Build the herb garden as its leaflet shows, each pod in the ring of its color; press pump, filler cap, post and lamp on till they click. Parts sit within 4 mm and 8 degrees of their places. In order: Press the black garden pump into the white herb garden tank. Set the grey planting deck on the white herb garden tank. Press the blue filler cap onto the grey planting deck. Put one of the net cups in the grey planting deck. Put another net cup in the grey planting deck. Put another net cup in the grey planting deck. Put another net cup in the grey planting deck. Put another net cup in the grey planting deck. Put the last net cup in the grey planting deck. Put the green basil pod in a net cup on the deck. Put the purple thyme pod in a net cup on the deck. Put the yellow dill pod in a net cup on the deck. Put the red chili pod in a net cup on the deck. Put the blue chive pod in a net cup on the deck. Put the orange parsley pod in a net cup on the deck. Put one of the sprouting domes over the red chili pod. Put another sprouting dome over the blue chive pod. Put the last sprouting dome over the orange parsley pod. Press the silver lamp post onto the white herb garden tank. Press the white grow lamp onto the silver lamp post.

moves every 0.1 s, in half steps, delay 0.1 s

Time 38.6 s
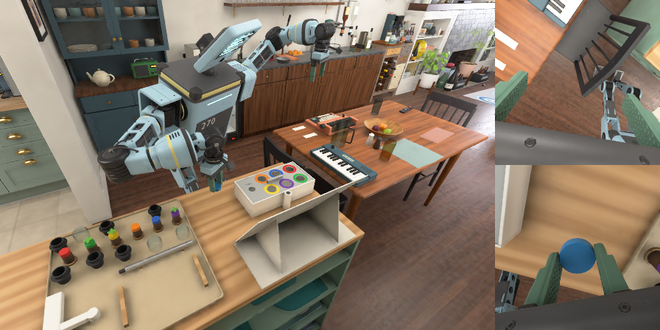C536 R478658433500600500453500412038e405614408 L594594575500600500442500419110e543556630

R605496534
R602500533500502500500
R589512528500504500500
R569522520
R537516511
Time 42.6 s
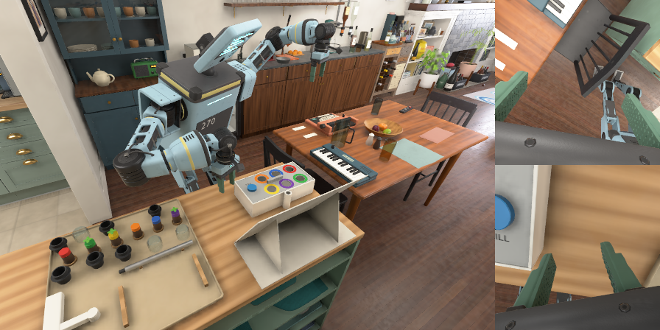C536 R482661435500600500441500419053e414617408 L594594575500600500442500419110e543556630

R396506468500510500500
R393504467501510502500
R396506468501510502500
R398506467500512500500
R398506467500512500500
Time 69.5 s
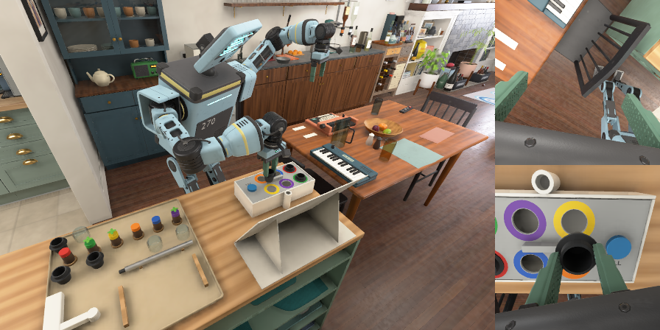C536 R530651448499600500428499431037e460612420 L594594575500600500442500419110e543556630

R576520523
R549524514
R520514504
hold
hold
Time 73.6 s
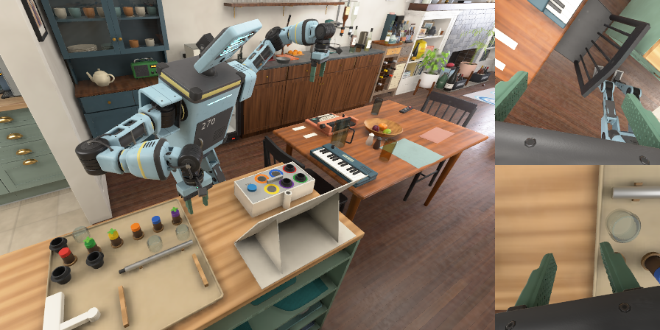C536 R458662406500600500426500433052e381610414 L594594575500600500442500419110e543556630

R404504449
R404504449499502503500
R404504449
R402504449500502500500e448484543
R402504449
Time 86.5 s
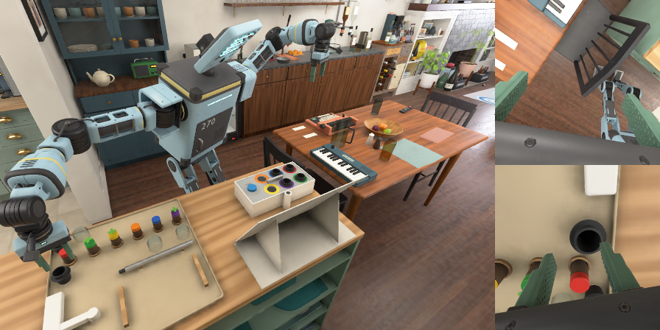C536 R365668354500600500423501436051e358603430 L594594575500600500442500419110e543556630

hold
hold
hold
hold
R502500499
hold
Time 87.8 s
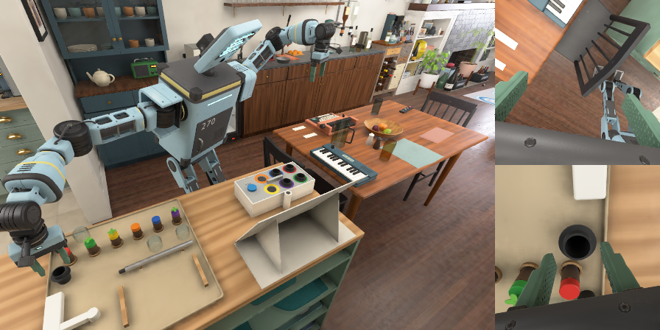C536 R364671352500600500423500436051e359603429 L594594576500600500442500419110e543556630

R499538498
R500522500
R500506500
hold
hold
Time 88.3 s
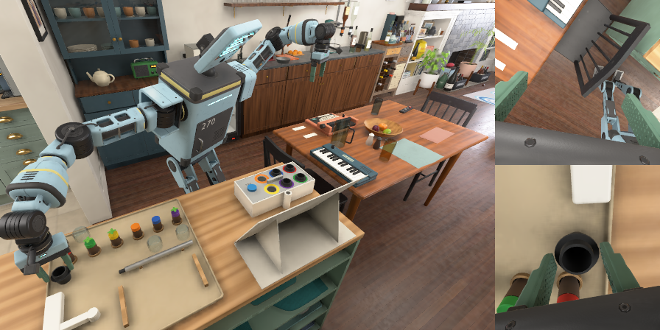C536 R364677352500600500423500436051e360604427 L594594576500600500442500419110e543556630

R500500500500500500460
R500500500500500500460
R500500500500500500460
R500500500500500500465
R503494501
R505466502
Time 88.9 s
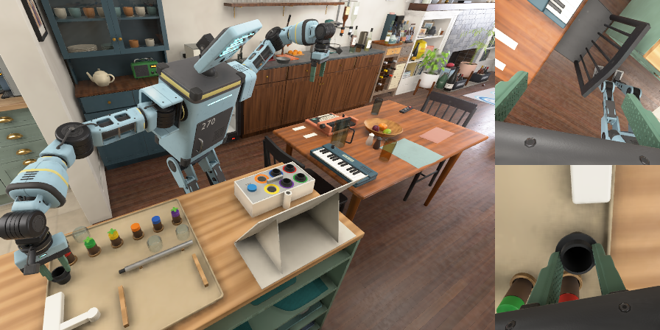C536 R364677352500600500423500436034e360604427 L594594576500600500442500419110e543556630

R512438507
R543438524e475490526
R573454540500498500500
R591472550
R597486553
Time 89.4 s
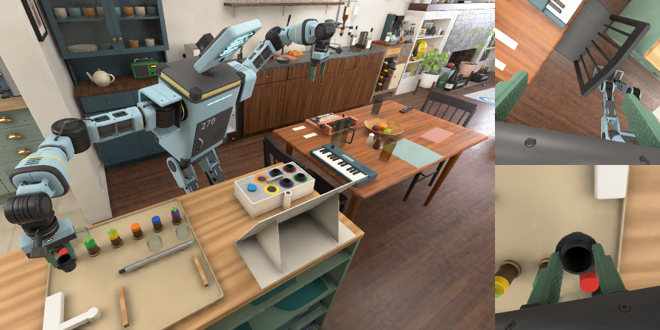C536 R373665357500600499424499435034e355602432 L593594576500600500442500419110e543556630

R601490553
R599490554501498497500
R599490554e503504496
R599492554502498499500e513510485
R599492554
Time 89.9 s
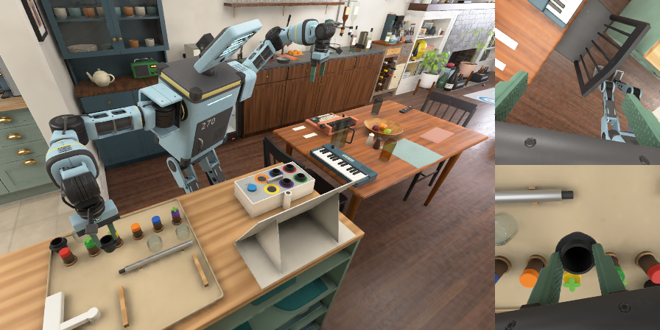C536 R399661371500600499424499434034e353600434 L594594576500600500442500419110e543556630

R599490554
R599490554502498499500
R599490554
R597490553
R597490553
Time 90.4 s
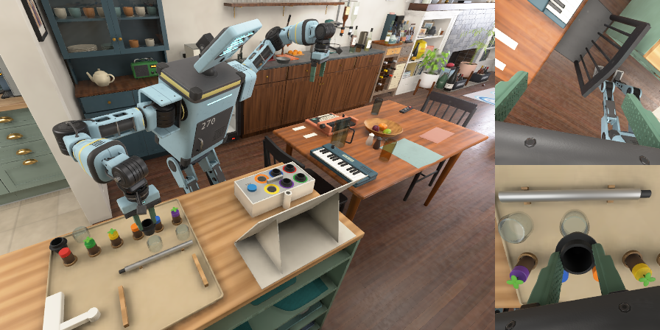C536 R426658386500600499425499433034e360603427 L594594576500600500442500419110e543556630

R599490552502498499500
R599490554
R599490552
R599490552499498498500
R599490554e589514464
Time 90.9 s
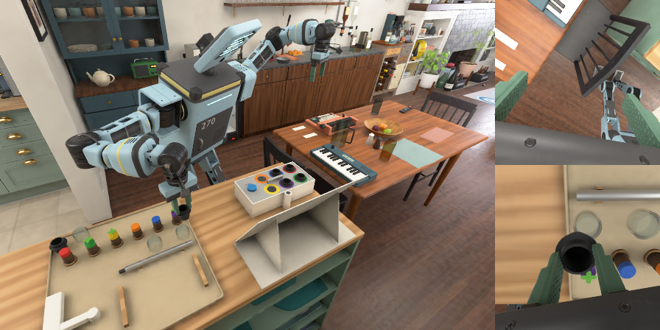C536 R453656401500600500426500433034e377608416 L594594575500600500442500419110e543556630

R597488553500498500500e593508468
R597488553
R597490553
R599490554
R599492554502498499500
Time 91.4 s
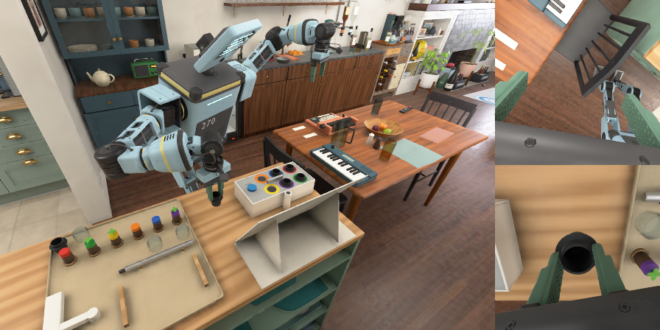C536 R479653415500600500427500432034e404611408 L594594575500600500442500419110e543556630

R597494553e606500502
R597494553499498498500e605496510
R599496552e606498518
R599498552500498500500e605498525
R597500553
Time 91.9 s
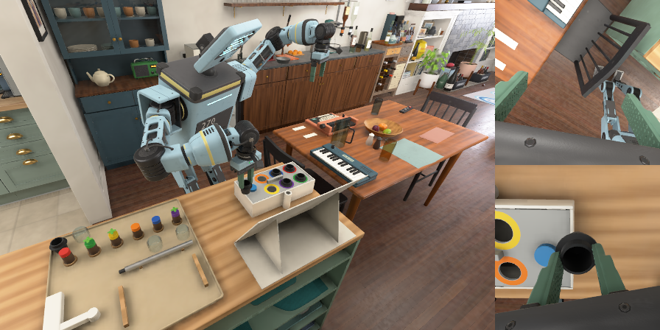C536 R506651430500600500428500431034e434612409 L594594575500600500442500419110e543556630

R595502554
R582512545499498498500
R563524534
R536520518
hold
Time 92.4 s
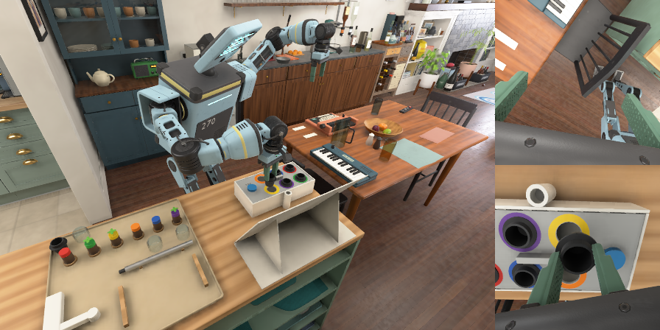C536 R529653443499600500429499430034e457612419 L594594576500600500442500419110e543556630

hold
hold
hold
hold
R500520500
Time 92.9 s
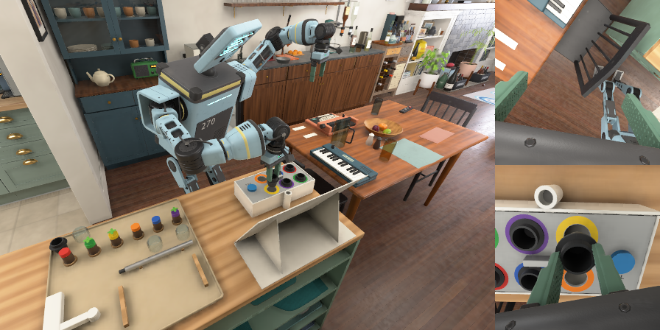C536 R531654444500600500429500430034e459613420 L594594575500600500442500419110e543556630

R501538502
R500548500
R500544500
R500540500
R500530500e496508500
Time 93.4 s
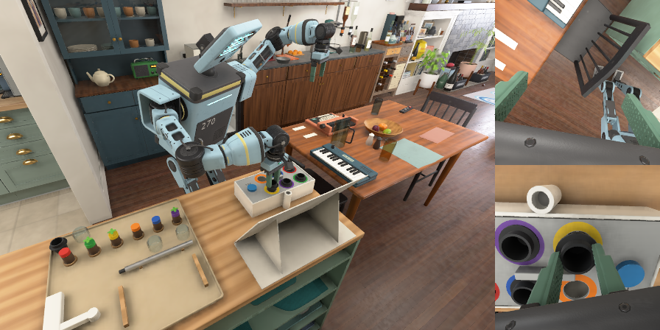C536 R531663444500600500429500430034e458618420 L594594575500600500442500419110e543556630

R500518500
hold
hold
hold
R500502500500500500517
hold
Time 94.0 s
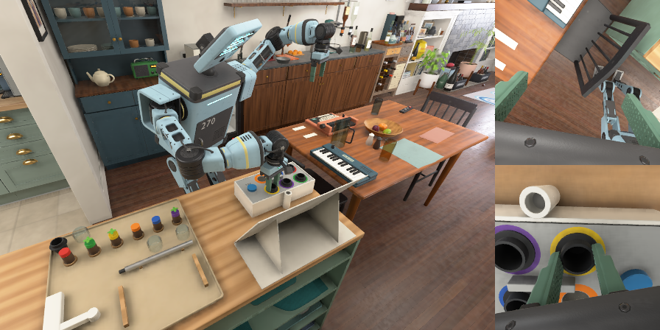C536 R531667444500600500429500430034e458619420 L594594576500600500442500419110e543556630

hold
hold
R500496500
R500484500
R495470498
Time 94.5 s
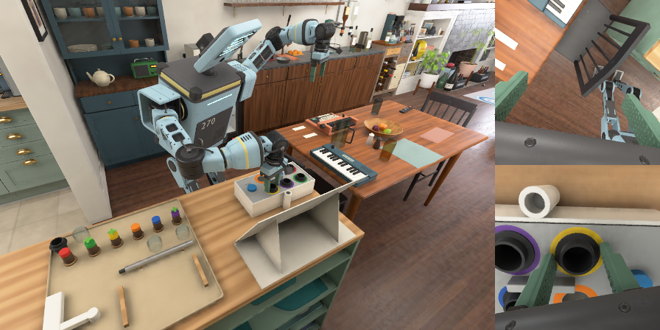C536 R531667444500600500429500430051e458619420 L594594576500600500442500419110e543556630

R463466489500504500500
R431472476500508500500
R408484467500508500500
R399494465500508500500
R396500464500508500500e395496466
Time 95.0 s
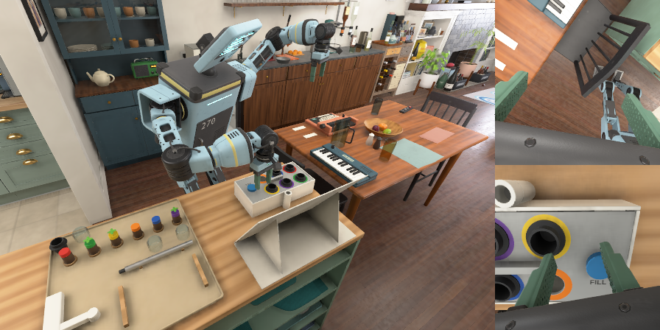C536 R518660439500600499426500433051e446617414 L594594576500600500442500419110e543556630

R396502464501508502500e391492473
R397502465501508502500
R397502465501508502500
R396502464501508502500
R399502465501508502500
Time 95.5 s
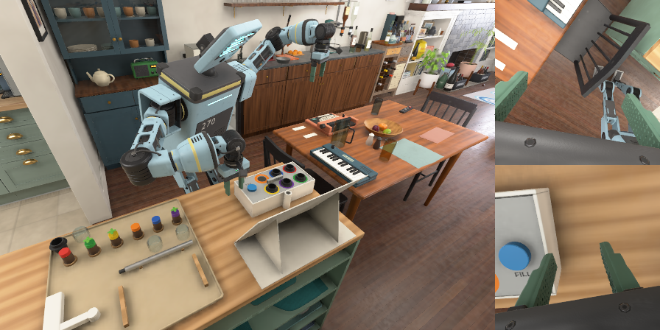C536 R490661429500600499421500439051e416615408 L594594576500600500442500419110e543556630

R399502465500508500500
R396504464500508500500
R396504464500508500500
R397504465501508502500
R399502465501510502500
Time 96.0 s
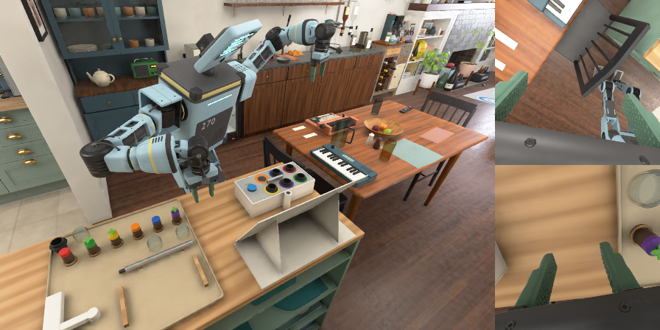C536 R462662420501600500417500445051e384611413 L594594575500600500442500419110e543556630

R399504465500510500500
R399504465500508500500
R396502464500508500500e421472567
R398502463500508500500e428476568
R399504465500508500500e439476567
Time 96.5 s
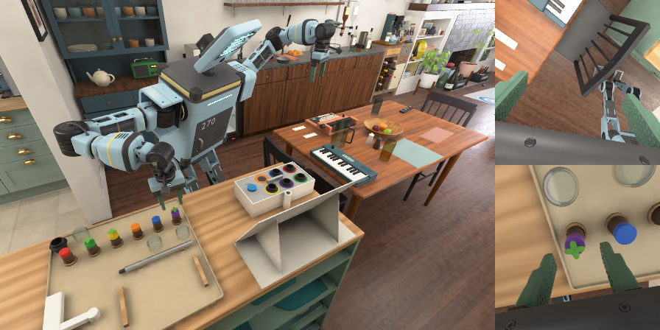C536 R434662410501600500412500452051e359602429 L594594576500600500442500419110e543556630

R397504465499508503500e450476562
R396504464499508503500e456482561
R398502463500508500500e462484558
R397504465500508500500e470488552
R397502465500508500500e475490545
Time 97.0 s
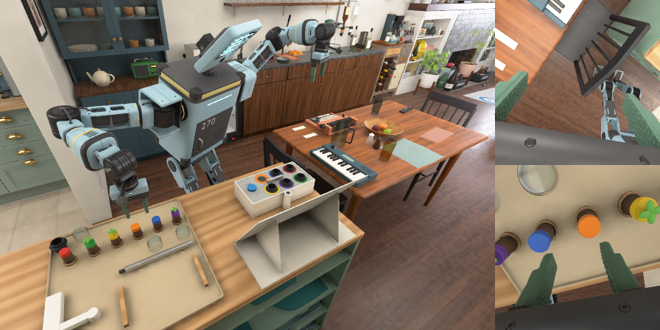C536 R406664400500600500409500459051e345596446 L594594576499600500442500419110e543556630

R399504465500508500500e481492538
R398502463498508501500e484496532
R396502464499510503500e489498523
R397504465501510502500e494500514
R399506465500508500500e495504509
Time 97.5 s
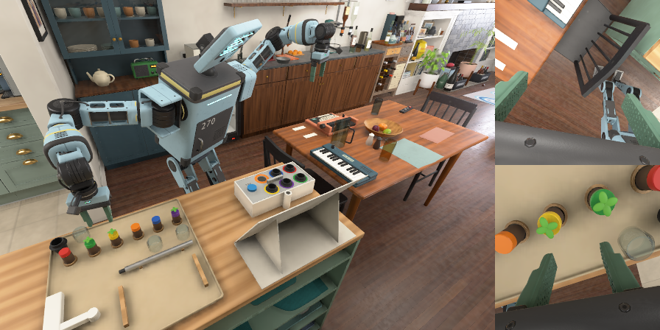C536 R378664390500600500406500466051e340594456 L594594576500600500442500419110e543556630

R399510465498508501500e497508504
R399514466498508501500e500510496
R410516470501508502500e504512489
R427516473499506503500
R459510484
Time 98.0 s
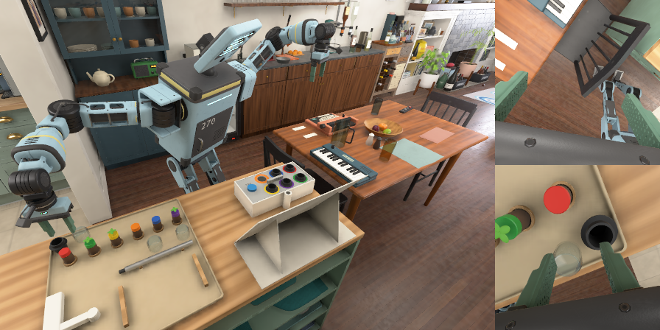C536 R350667381501600500404501473051e339597456 L593594576500600500442500419110e543556630

hold
R502498499500500500500
hold
hold
R499518498
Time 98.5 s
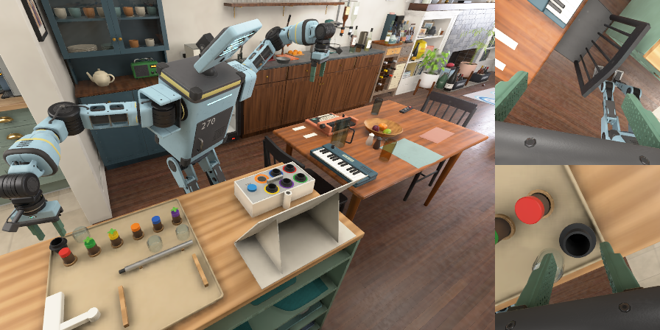C536 R345668379500600500403500474051e340598455 L594594576500600500442500419110e543556630

R499536498
R501544497
R502538499
R500522500
hold
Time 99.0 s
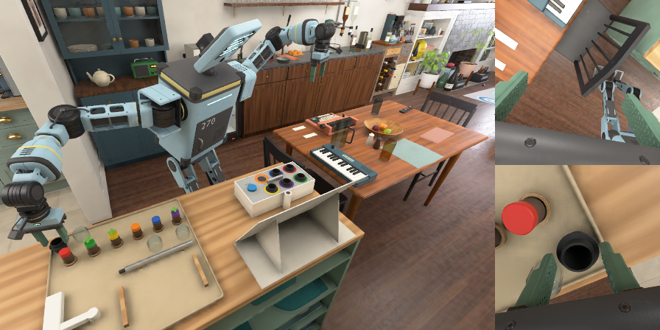C536 R345677379500600500403500474051e341600453 L594594575500600500442500419110e543556630

R500502500
hold
R500500500500500500460
R500500500500500500460
R500500500500500500460
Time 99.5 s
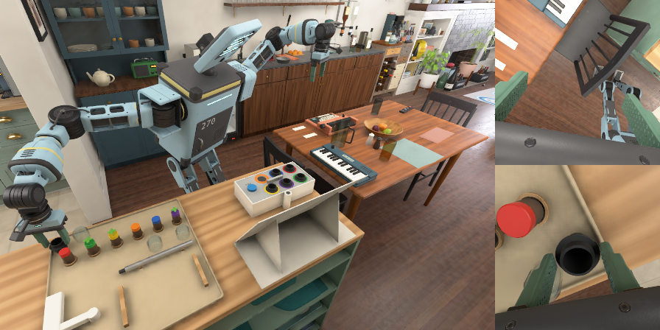C536 R345678379500600500403500474049e341600453 L594594575500600500442500419110e543556630

R500500500500500500463
R500494500
R500466500
R504434503
R524420513500498500500
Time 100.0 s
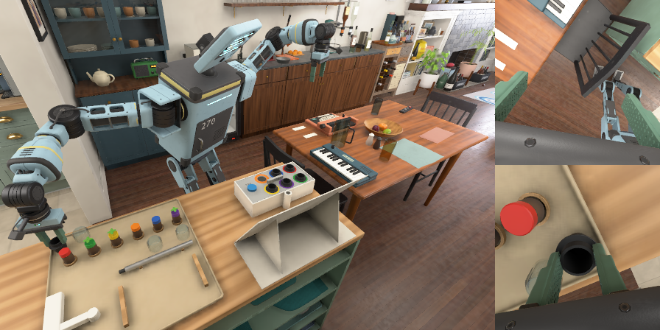C536 R345675379500600500403500474036e340599453 L594594575500600500442500419110e543556630

R549422523500496500500e492476524
R573438531500494500500e492482524
R590458539502492499500e495484518
R599476543502492499500e499488512
R601486544502492499500e500492504
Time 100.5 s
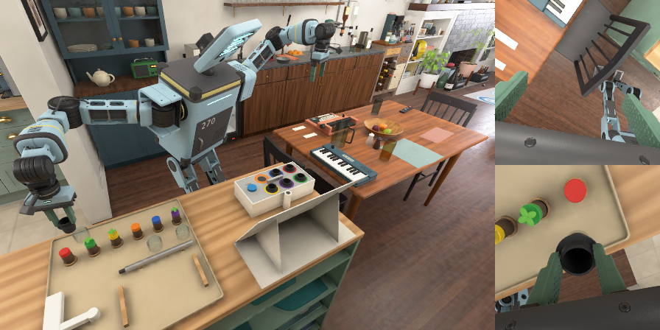C536 R360657385500600499405499470036e339593460 L594594576500600500442500419110e543556630

R601492544501492497500e501494497
R601496544501492497500e504496489
R601500544500490500500e508500480
R603498543500490500500e513504472
R603496543502492499500e518506463
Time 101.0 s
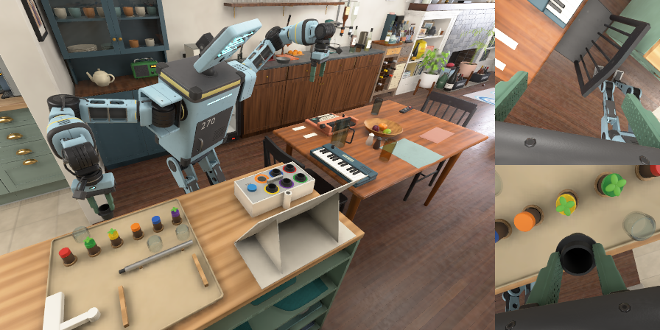C536 R387654398499600499407499463036e339591458 L594594576500600500442500419110e543555630

R601496544502492499500e522508454
R601498544501492497500e528512447
R601498544501492497500e535516439
R600498545502492499500
R601496544500490500500
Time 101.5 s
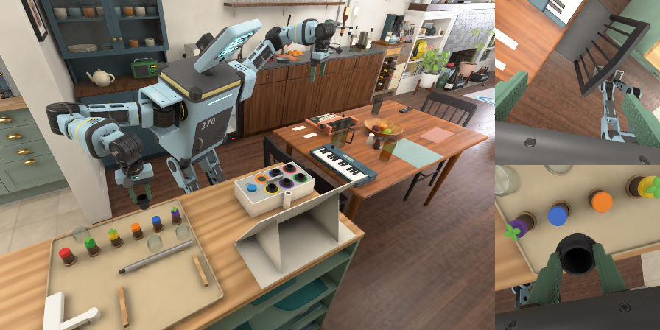C536 R415653410500600500410500456036e346594445 L593594576500600500442500419110e543556630

R601496544500490500500
R601496544502492499500
R601498544502492499500
R600498545500494500500
R600496547500492500500
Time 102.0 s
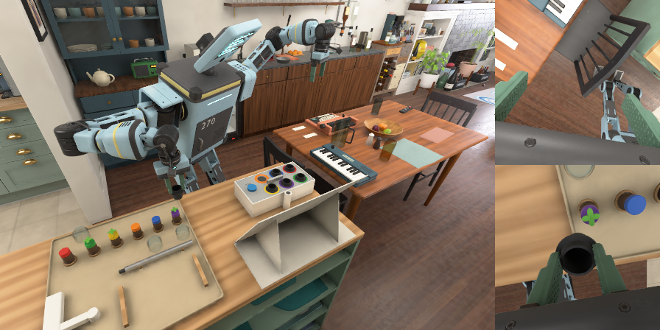C536 R443652422500600500414500448036e365602423 L594594575500600500442500419110e543556630

R600496547499490498500
R599496548499490498500e625536455
R599496550500492500500e632528465
R599496550502492499500e632524479
R599498550502492499500e629516491
